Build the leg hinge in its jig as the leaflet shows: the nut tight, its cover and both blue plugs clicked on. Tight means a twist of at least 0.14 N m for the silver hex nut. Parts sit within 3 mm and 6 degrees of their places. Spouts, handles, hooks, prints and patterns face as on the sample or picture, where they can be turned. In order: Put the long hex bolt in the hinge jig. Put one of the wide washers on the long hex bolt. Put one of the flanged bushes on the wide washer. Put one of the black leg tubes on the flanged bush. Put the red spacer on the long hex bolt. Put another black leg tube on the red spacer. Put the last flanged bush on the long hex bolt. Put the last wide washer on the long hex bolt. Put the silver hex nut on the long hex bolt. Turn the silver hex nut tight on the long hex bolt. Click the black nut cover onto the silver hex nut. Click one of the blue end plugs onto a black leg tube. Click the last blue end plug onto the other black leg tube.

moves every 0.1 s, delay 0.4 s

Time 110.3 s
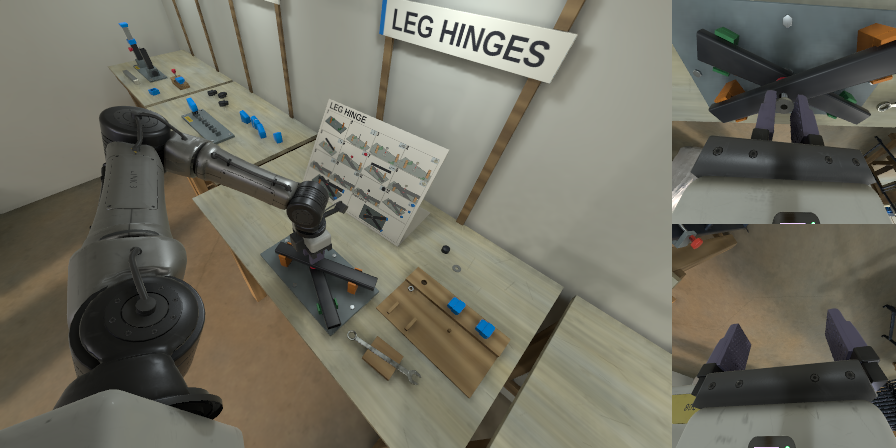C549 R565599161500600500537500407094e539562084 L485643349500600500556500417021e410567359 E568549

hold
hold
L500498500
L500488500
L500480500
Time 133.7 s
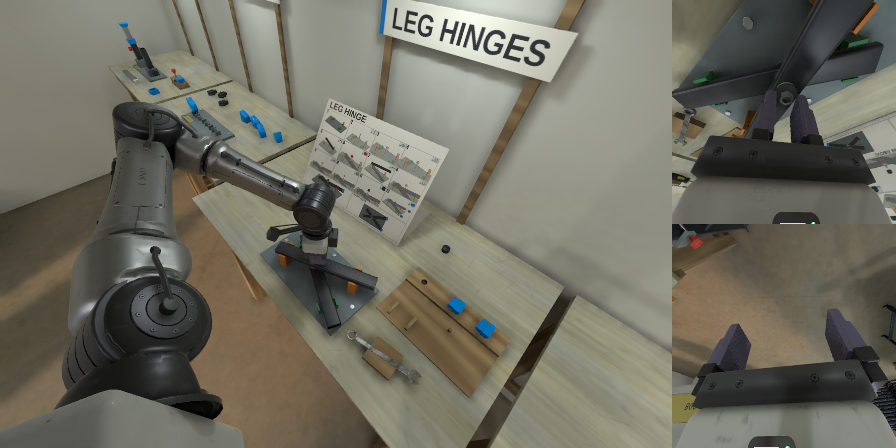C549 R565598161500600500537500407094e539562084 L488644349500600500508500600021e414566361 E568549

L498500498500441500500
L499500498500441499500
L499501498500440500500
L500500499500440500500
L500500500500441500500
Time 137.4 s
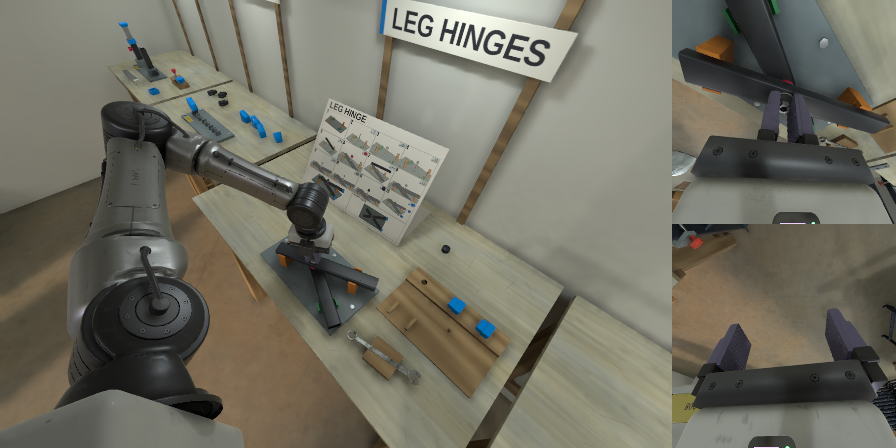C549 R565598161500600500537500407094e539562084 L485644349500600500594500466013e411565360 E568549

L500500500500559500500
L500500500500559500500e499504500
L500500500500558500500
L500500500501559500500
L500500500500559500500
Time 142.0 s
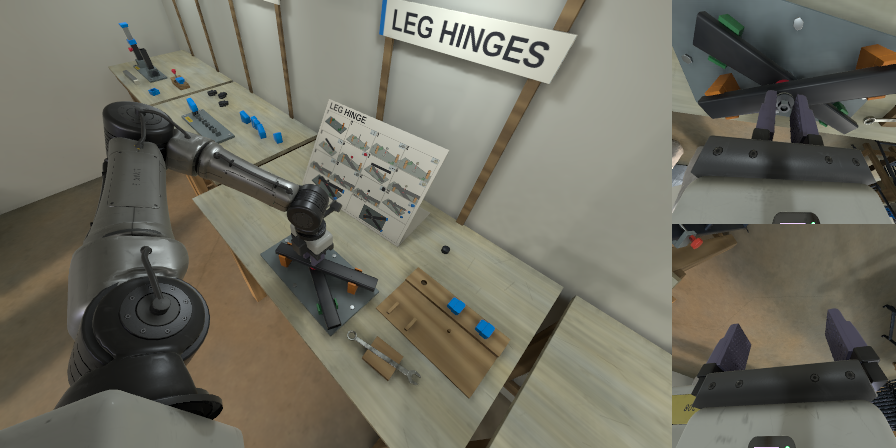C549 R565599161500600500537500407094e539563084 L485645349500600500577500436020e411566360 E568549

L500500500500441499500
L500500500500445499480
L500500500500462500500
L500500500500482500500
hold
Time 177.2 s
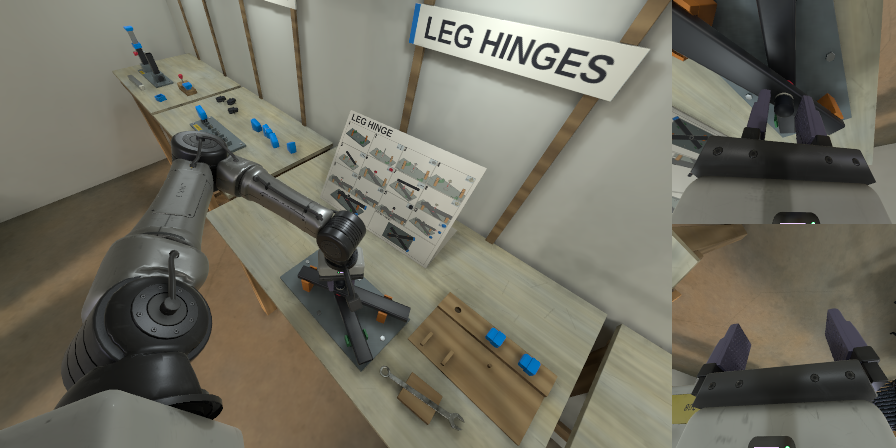C549 R565599161500600500537500407094e539563084 L502645330500600500400500495034e430582366 E568549

L547497484500490500500
L554502481500489500500
L554504481500489500500
L553505482500488500500
L553506482500488500500
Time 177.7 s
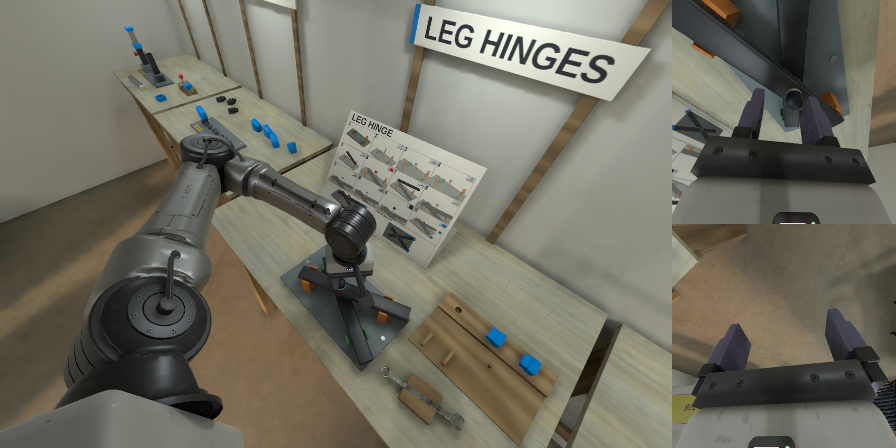C549 R565599161500600500537500407094e539562084 L508639328500600500401500490046e437586366 E568549

L554506482500489499500
L554506481500489499500
L554505481500488500500
L554505482500488500500
L554505482501489499500
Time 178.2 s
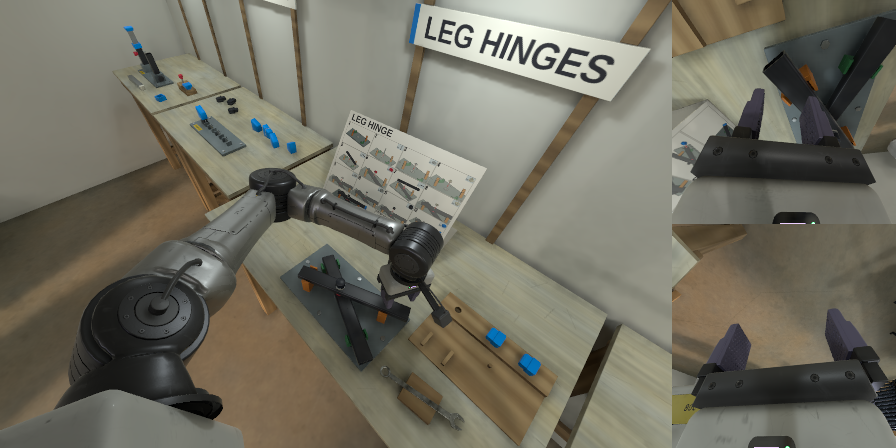C549 R565599161500600500537500407094e539562084 L537641319499600500405499469046e468603361 E568549

L554505482501489499500
L553505482500489499500
L552506483500489499500
L547509485500490499500
L537511488500492499500
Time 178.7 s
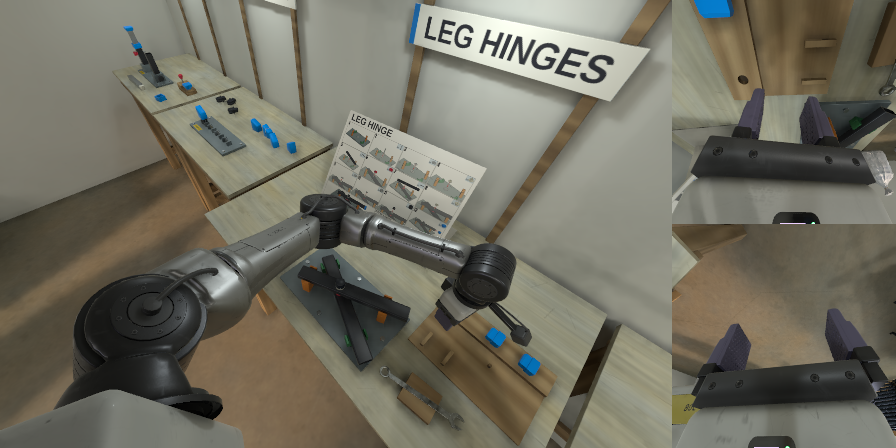C549 R565599161500600500537500407094e539562084 L565644309499600500414500450046e495609347 E568549

L522514493500495499500
L509513498e506500493
L502509501
hold
hold
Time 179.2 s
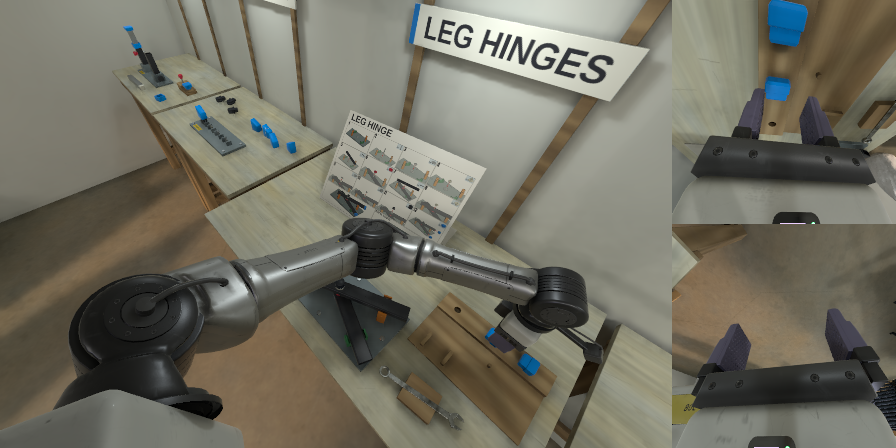C549 R565599161500600500537500407094e539562084 L590648300500600500424499435046e515609330 E568549

L500500500500500500500
L500503500
L500512501
L499518501
L499517501
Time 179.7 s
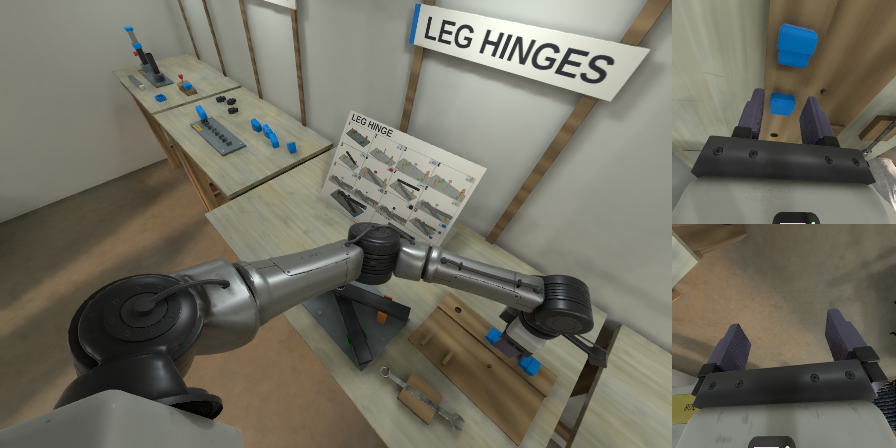C549 R565599161500600500537500407094e539563084 L593651299500600500425500433046e516609328 E568549

L500512500
hold
hold
L500500501500500500460
L500500501500500500460
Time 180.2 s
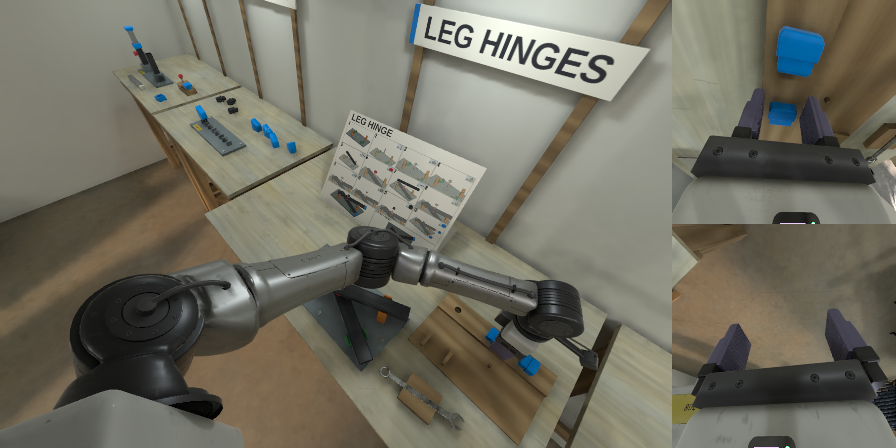C549 R565599161500600500537500407094e539563084 L593657299500600500425500433046e516611327 E568549

L500500500500500500460
hold
L500500500500500500463
hold
hold
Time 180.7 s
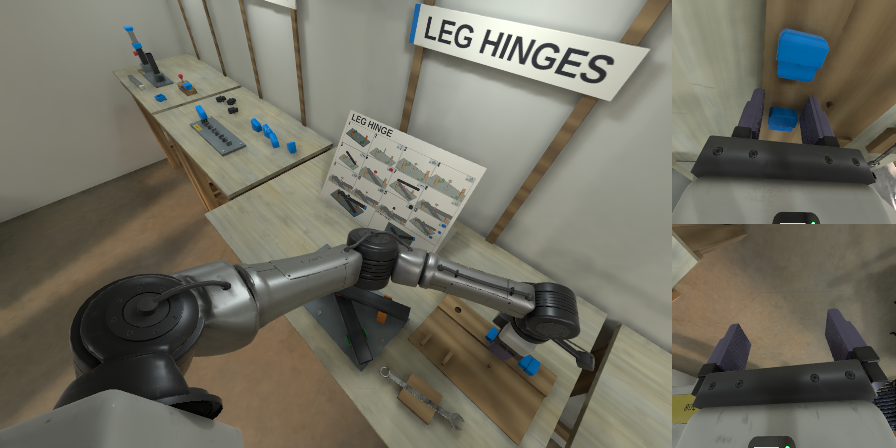C549 R565599161500600500537500407094e539563084 L593659300500600500425500433041e516612327 E568549

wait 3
L495493499500501500500
L488486497500502500500
L474485493500504500500
L461489488500506500500
L452493486500508501500
L450496485500508501500
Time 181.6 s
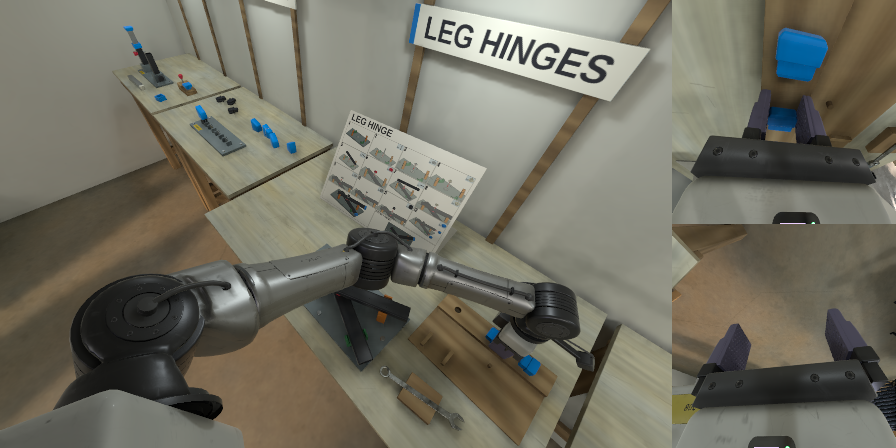C549 R565599161500600500537500407094e539563084 L592658299500600500425500434033e515612328 E568549

L450497485499508501500
L449498485499508501500
L448499485500508501500
L448499485500509500500e476503515
L449499485500509500500
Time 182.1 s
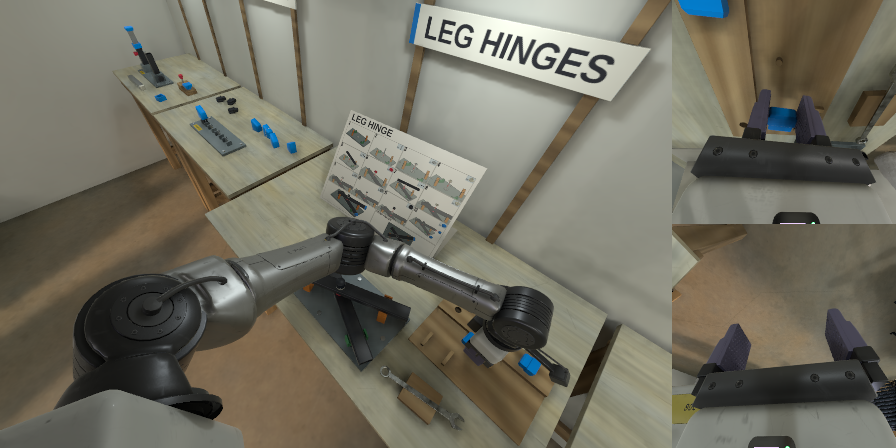C549 R565599161500600500537500407094e539563084 L572652294501600501418501442033e504615337 E568549

L450499486500508501500
L450500485500508501500
L450501485499508501500e482498509
L454504487499507501500e486493510
L462507490500506501500e488497507
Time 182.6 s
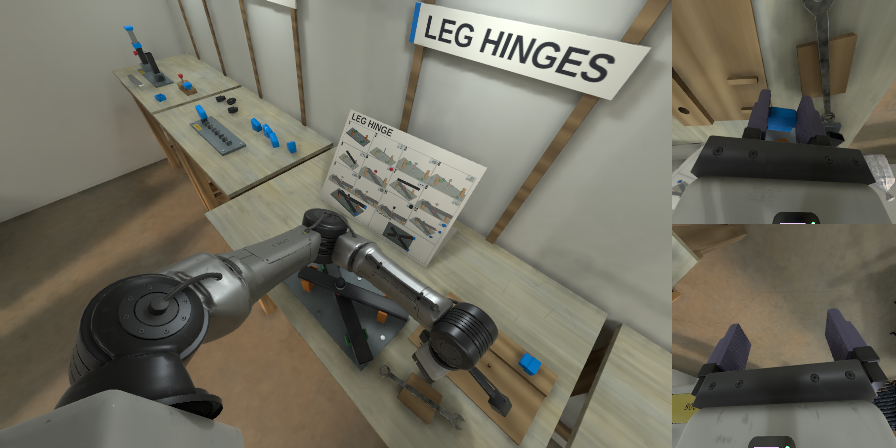C549 R565598161500600500537500407094e539562084 L546651286501600501410501455033e491617345 E568549

L477511493500504500500
L490513496
L498509498
hold
hold
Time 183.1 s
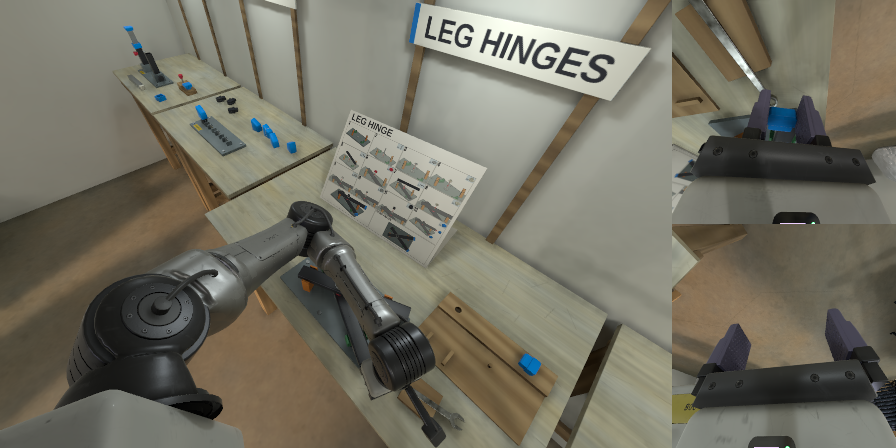C549 R565599161500600500537500407094e539562084 L521652279500600500405500468033e482617350 E568549

hold
L498503505500501500500
L497505511
L496504513
L496501512
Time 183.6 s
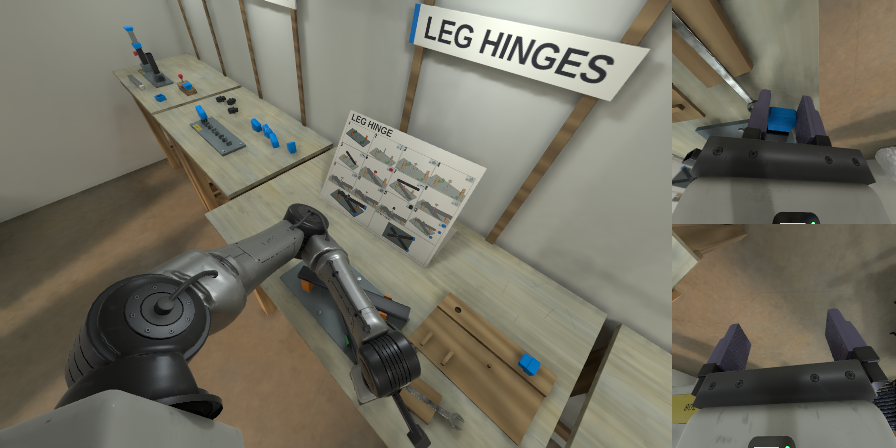C549 R565599161500600500537500407094e539563084 L519656278500600500405500469033e480618350 E568549

L496500511
L496500514
L495500518
L494500519
L494500519
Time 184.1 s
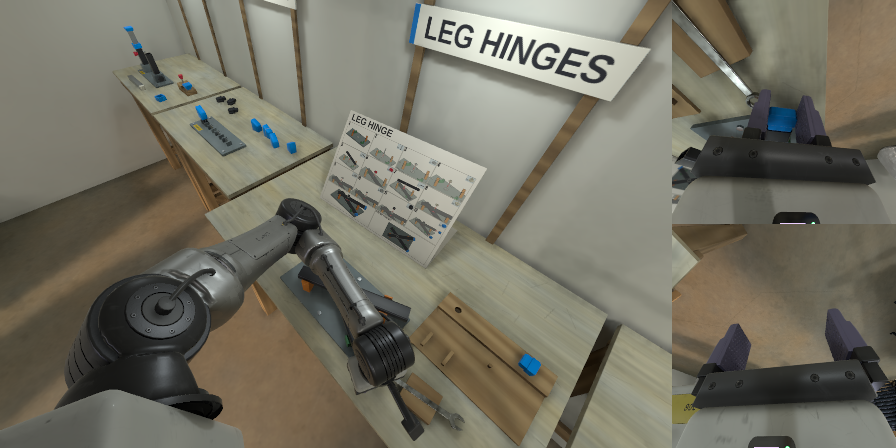C549 R565599161500600500537500407094e539562084 L517657283501600500405500470033e475617352 E568549

hold
hold
L497501510
L499501506
L500500502
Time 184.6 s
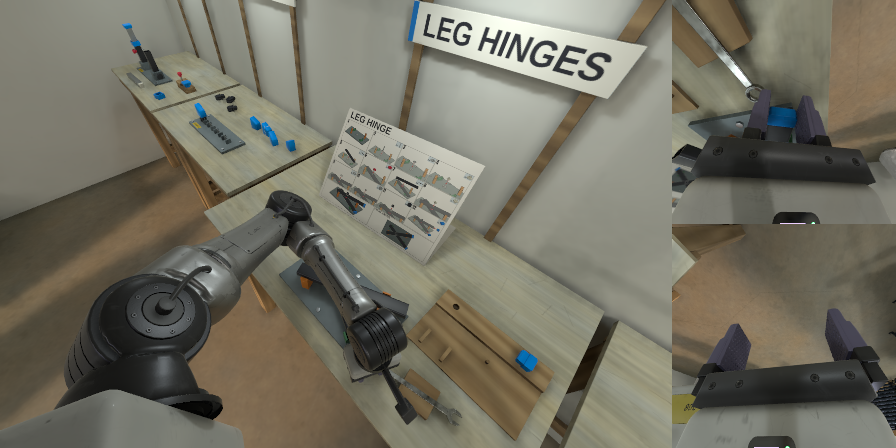C549 R565598160500600500537500407094e539562085 L516657286501600498405501470033e470614356 E568549

L501500499
L501500498
hold
hold
L500500498500500500513
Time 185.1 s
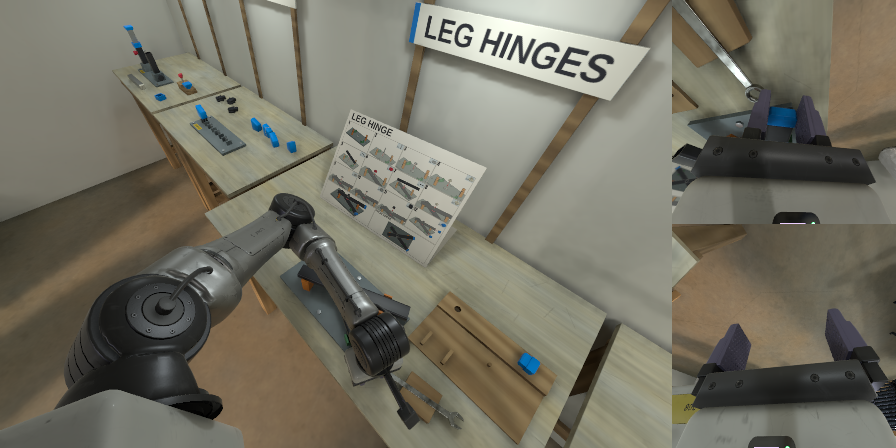C549 R565599161500600500537500407094e539562084 L517657285501600499405500470033e472615354 E568549

hold
hold
hold
hold
hold
L500498501
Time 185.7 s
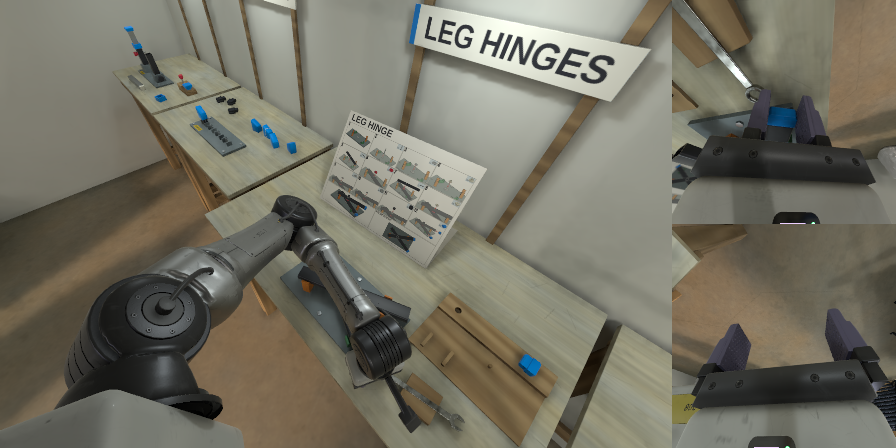C549 R565599161500600500537500407094e539563084 L517657285500600500405500469033e473616353 E568549

L500490499
L504482498
L521481498500497500500
L539486500500494500500
L550491501500493500500
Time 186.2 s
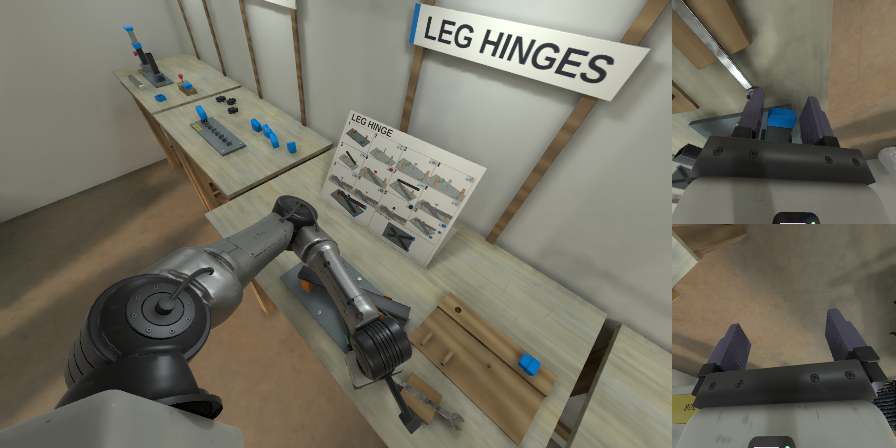C549 R565599161500600500537500407094e539563084 L517657284500600500405500469046e473616353 E568549

L553495501500493500500
L553497501500493500500
L553498501500493500500
L554498501500493500500
L554498501500493500500
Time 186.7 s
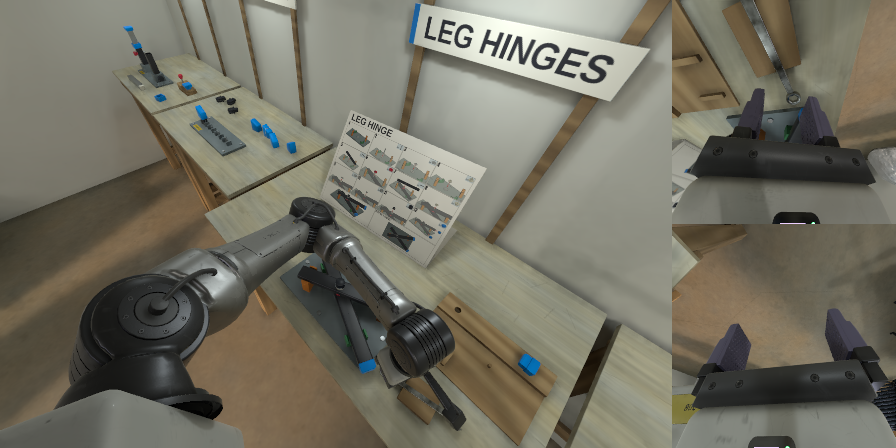C549 R565599161500600500537500407094e539562084 L533649284500600500408500462046e484614351 E568549

L553498501500492499500
L553498501500492499500
L553498501501493499500
L554498501501493499500
L554499501500493499500
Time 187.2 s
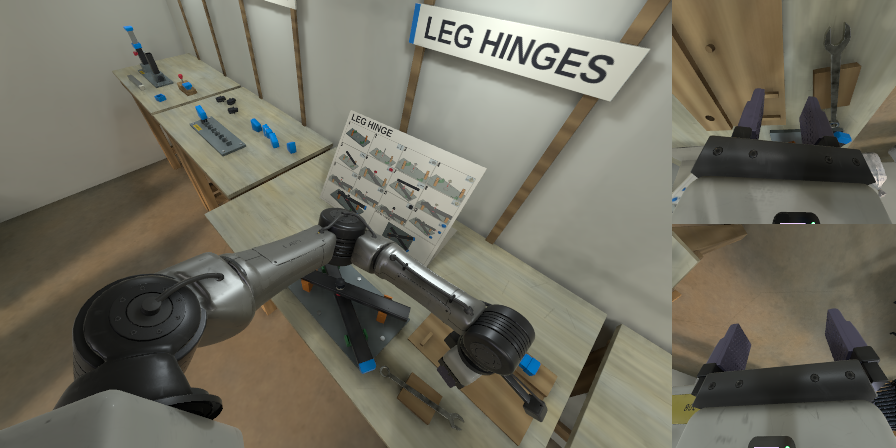C549 R565599161500600500537500407094e539562084 L562648284499600500413499450046e501612341 E568549

L553500502500493499500
L548503502500493499500
L542506501501494499500
L528509501501496499500
L514511500
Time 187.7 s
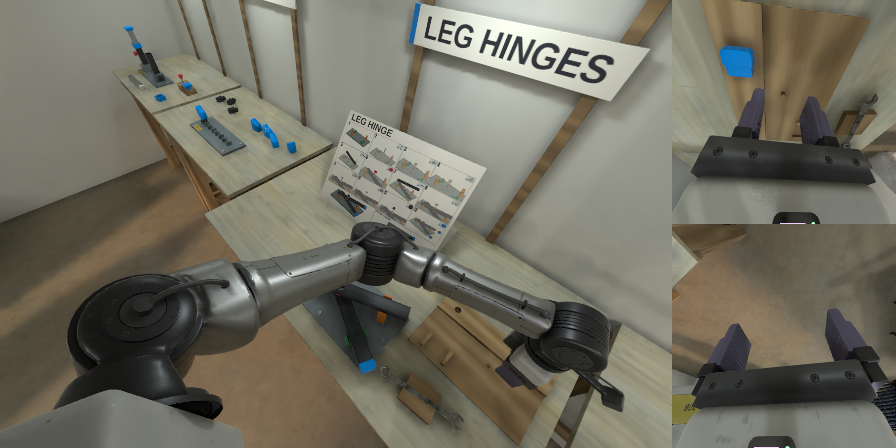C549 R565599161500600500537500407094e539562084 L590647285499600500421499439046e518608327 E568549

L505509501
L501504501
hold
hold
L500509500
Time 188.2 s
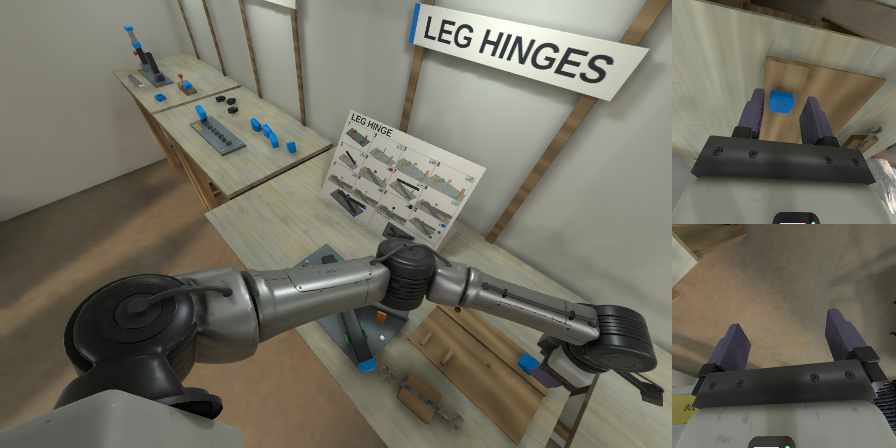C549 R565599161500600500537500407094e539562084 L605651285500600500425500433046e528604314 E568549

L499518501
L499519500
L499514500
L500507500
hold
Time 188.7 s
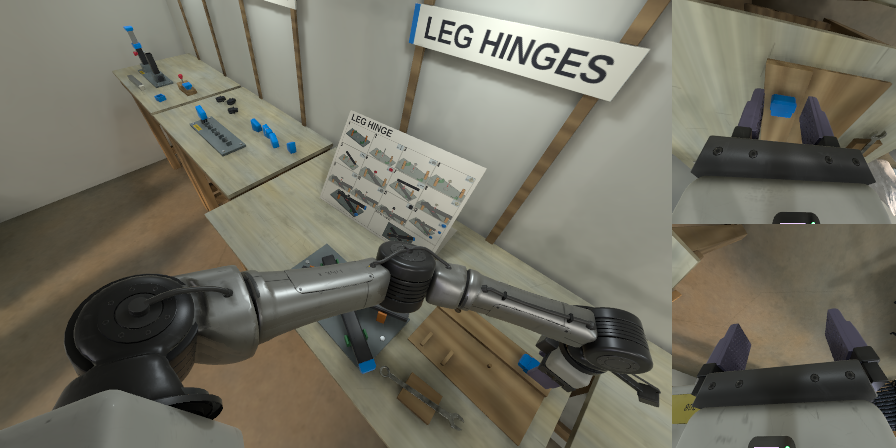C549 R565599161500600500537500407094e539562084 L605654285500600500425500433046e528605313 E568549

hold
L500500500500500500460
L500500500500500500460
L500500500500500500460
hold
L500500500500500500460
L500500500500500500466
hold
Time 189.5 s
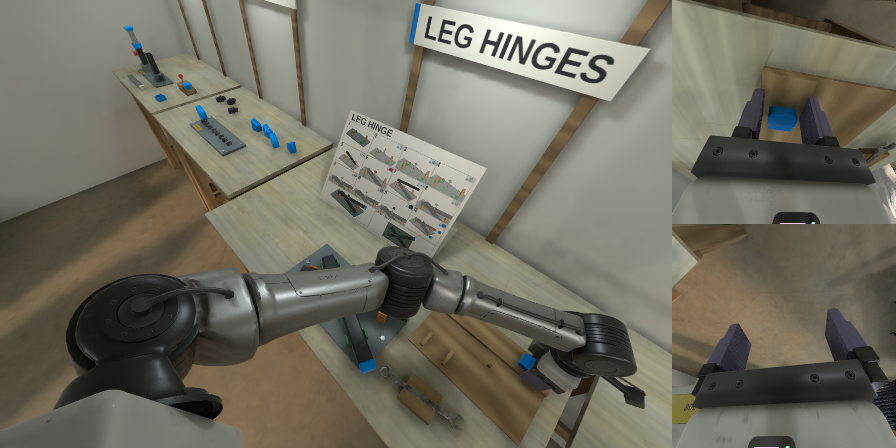C549 R565599161500600500537500407094e539563084 L605658286500600500425500433046e528608312 E568549

hold
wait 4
L495492502500499500500e498496509
L488484505500497500500e493495519
L475481512500494500500
L461484517499491501500
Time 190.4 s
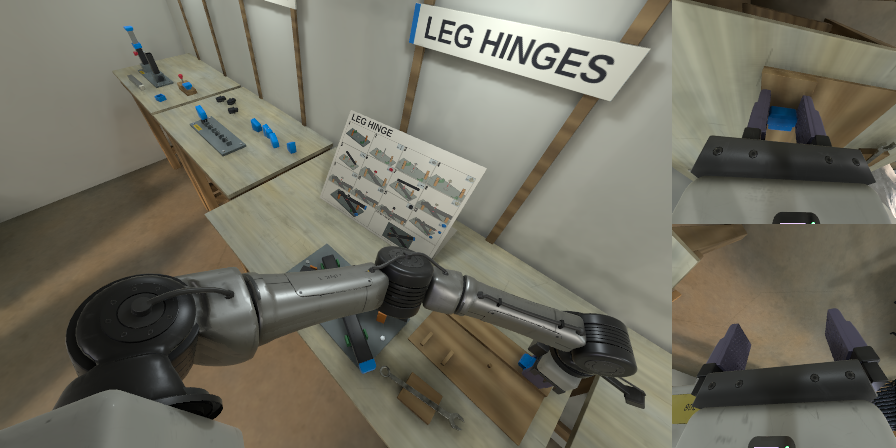C549 R565599161500600500537500407094e539563084 L605658286500600500425500433033e528608312 E568549

L452487521499489501500
L448490521500489501500
L449491521500489501500
L449492521500489501500
L448493522499488500500
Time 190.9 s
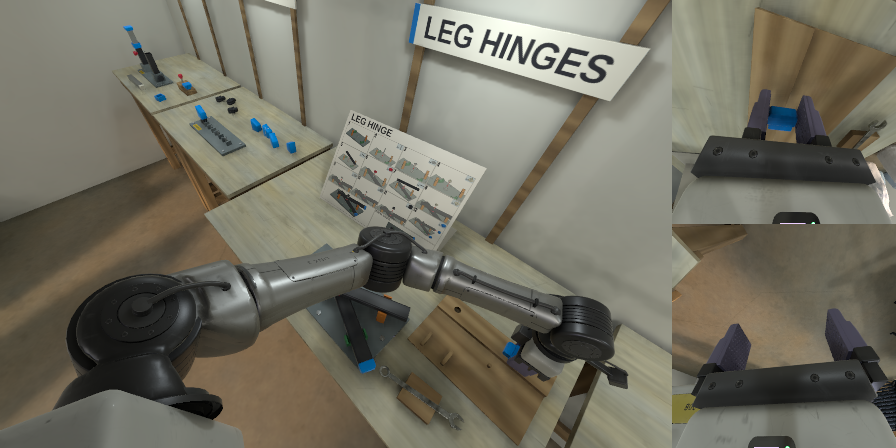C549 R565599161500600500537500407094e539563084 L593651291500600500432500426033e521608324 E568549

L449494522499488500500
L453497520500489501500
L461501516500491501500
L475508510500494501500
L488513505
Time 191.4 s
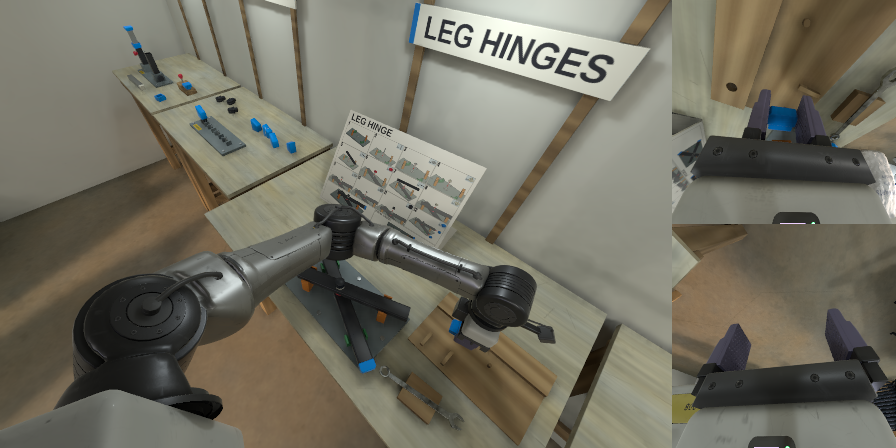C549 R565599161500600500537500407094e539563084 L566646302501600500449500414033e499611343 E568549

L497510502
hold
hold
hold
L495502501
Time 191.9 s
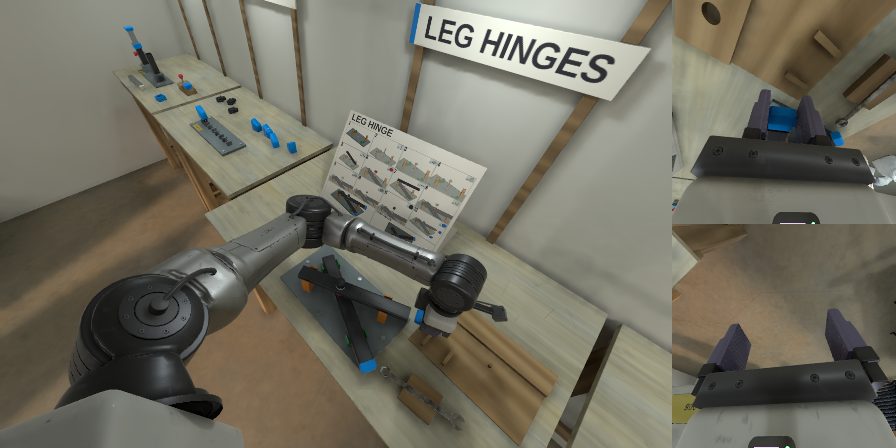C549 R565599161500600500537500407094e539562084 L551649308500600500459500409033e483612352 E568549

L490505503
L488504505
L489501505
L489500505
L487500506
L483500508
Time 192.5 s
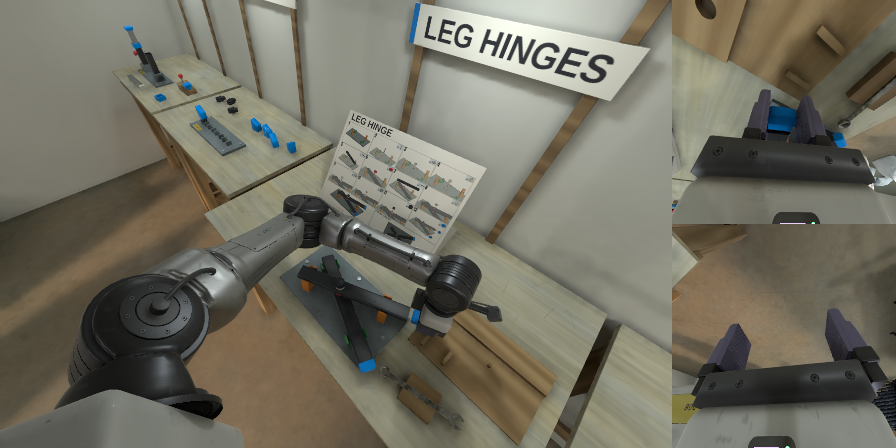C549 R565599161500600500537500407094e539562084 L550651309500600500459500409033e481613353 E568549

L482500509
L483501508
hold
hold
hold
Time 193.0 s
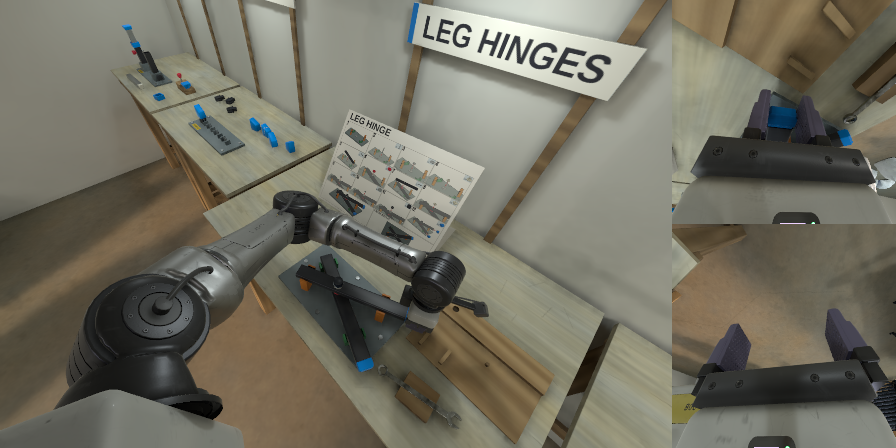C549 R565598161500600500537500407094e538563084 L545651311502600499459500409033e475612355 E568549

L491503505e502496501
L495503503
L499503501
L501502500
L501501500
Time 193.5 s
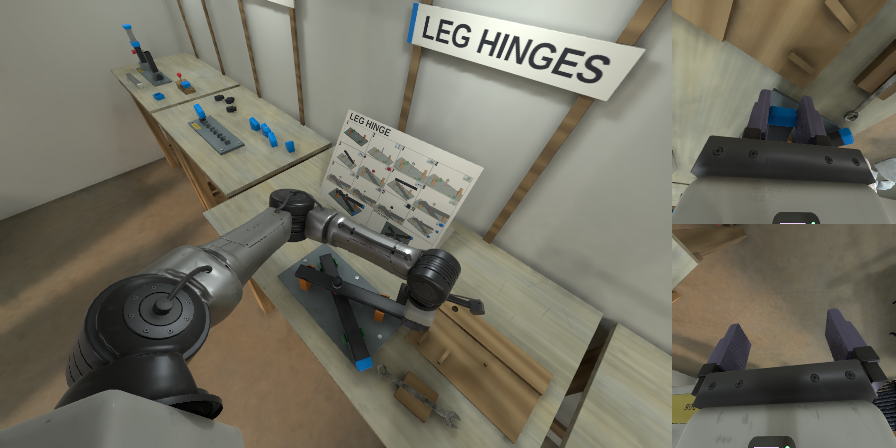C549 R566598161500600500537500407094e538563084 L544650311503600499459500409033e473611356 E568549

L501500500
hold
hold
L501499500500500500513
hold
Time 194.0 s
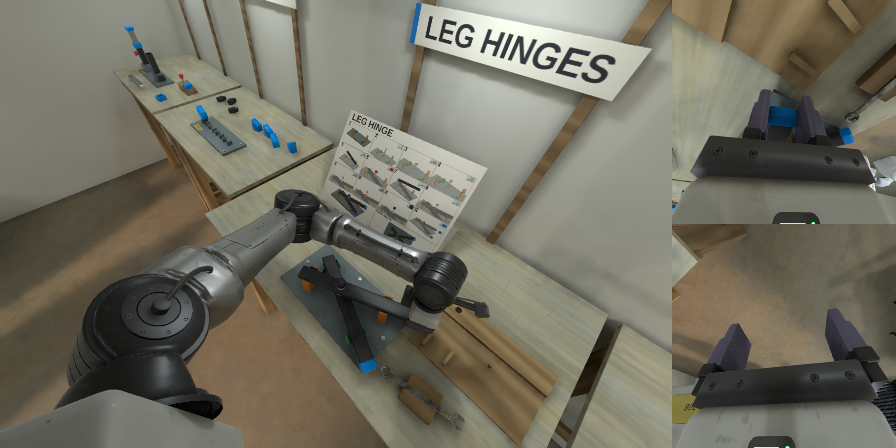C549 R565599161500600500537500407094e539562084 L545651311500600500459500409033e477611355 E568549

hold
hold
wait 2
L501495499
L503486498
L504473495
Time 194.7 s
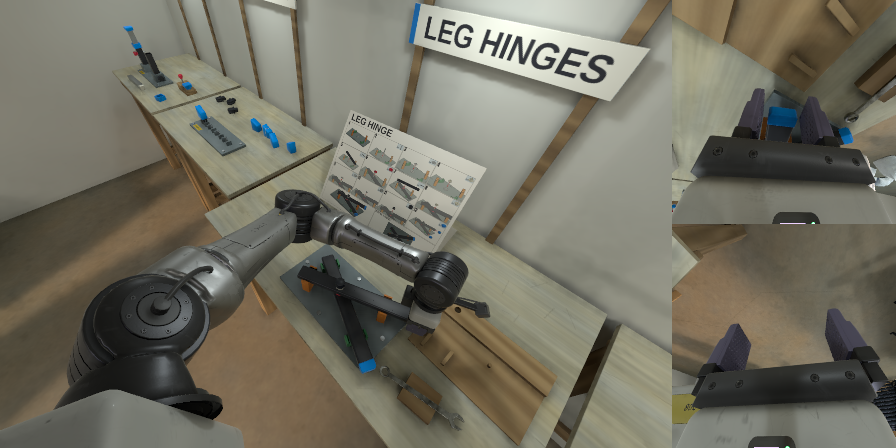C549 R565599161500600500537500407094e539562084 L546651311500600500459500409046e477611355 E568549

L503460490
L501454486e518475504
L499456485e518464507
L498464488e514464507
L498475492e509472505
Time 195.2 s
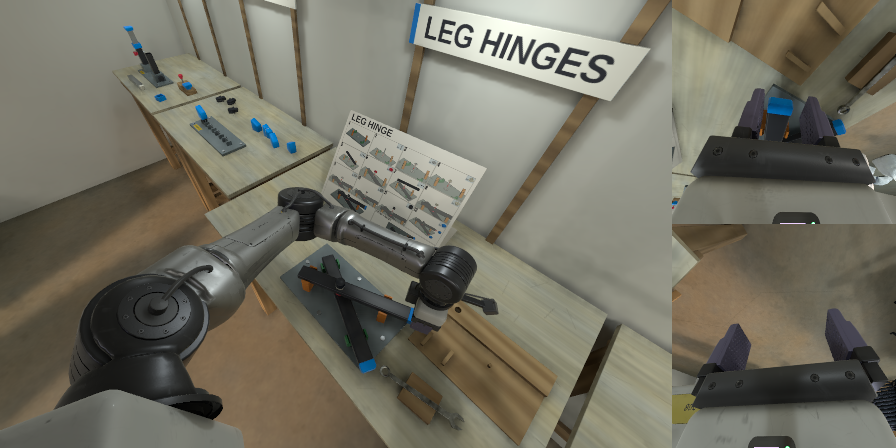C549 R565599161500600500537500407094e539563084 L547643309500600500459500409046e479609355 E568549

L499486495e505482503
L500494498
hold
L500500500
hold
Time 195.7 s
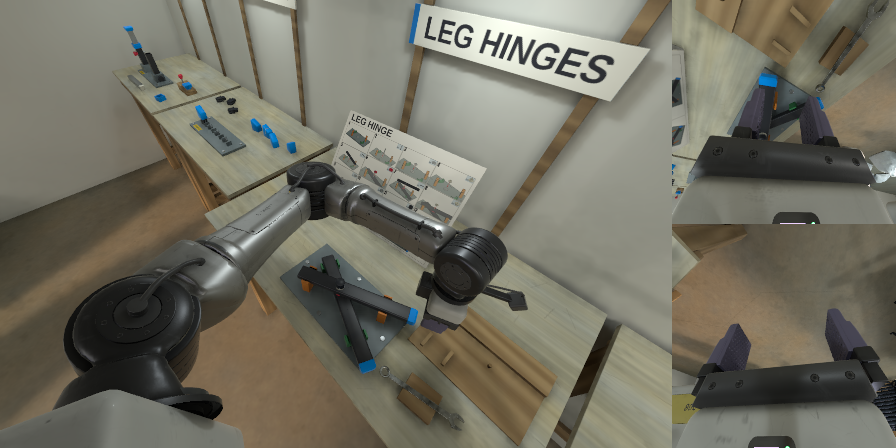C549 R565599161500600500537500407094e539562084 L546624303500600500459500409046e487594357 E568549

hold
hold
hold
hold
hold
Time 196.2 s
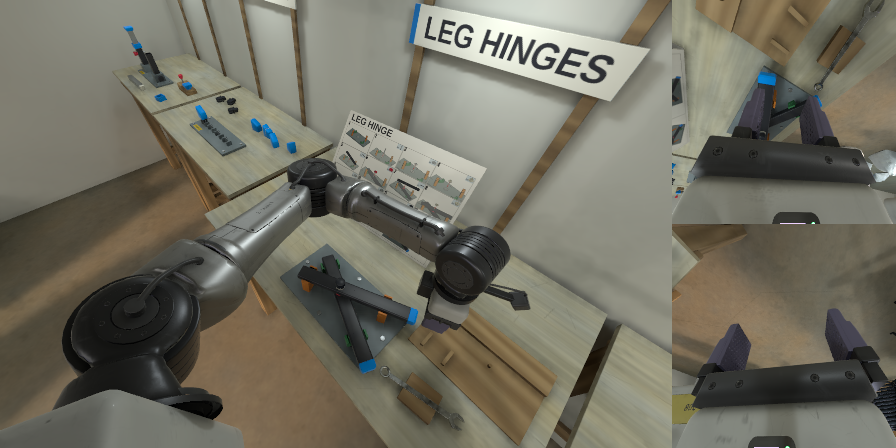C549 R565599161500600500537500407094e539562084 L546623303500600500459500409046e487592358 E568549

hold
hold
hold
hold
hold
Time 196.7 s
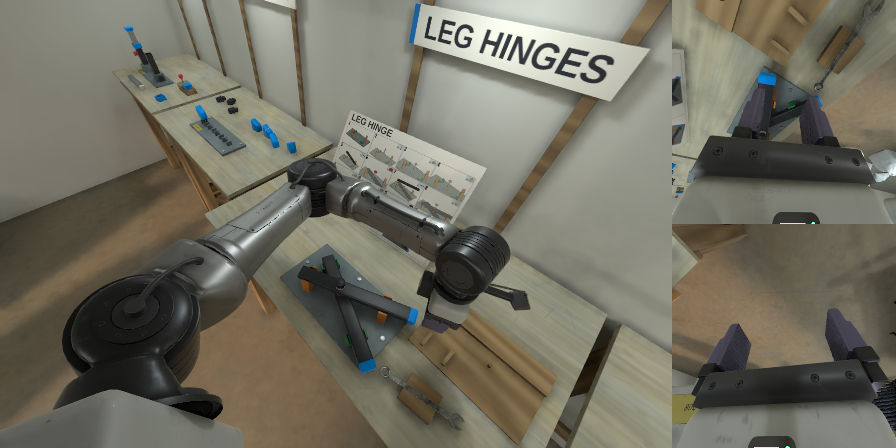C549 R565599161500600500537500407094e539563084 L546623303500600500459500409046e487592358 E568549

done
